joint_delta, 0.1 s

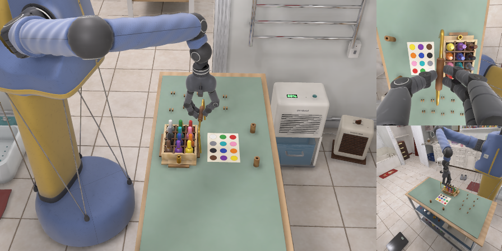R joints 119 32 -119 112 -69 17 -25, 721 -141 195, 2 0 -100, -98 -21 -2, 10, tips 0 -15 175, 15 17 177, -15 17 178. Torso joints 691. Base. Camera 1113 -1448 1309, -24 71 -66, 95 32 0

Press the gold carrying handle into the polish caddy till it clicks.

R516533500572498492505490t500536478i500469485m500468484 B500500500
